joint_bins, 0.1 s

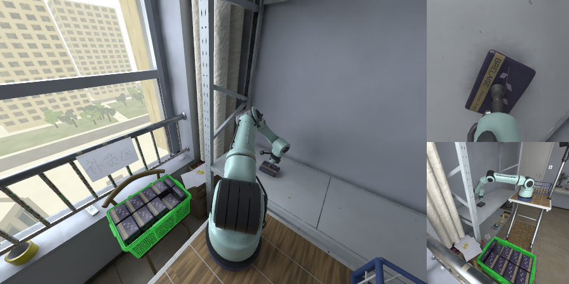R joints 60 78 -36 68 62 54 25, 368 -686 788, 18 2 -98, 66 -75 10, 0. Camera 161 142 1492, 56 -62 -55, -74 -67 0

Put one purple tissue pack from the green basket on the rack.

128 129 128 127 128 128 128 0
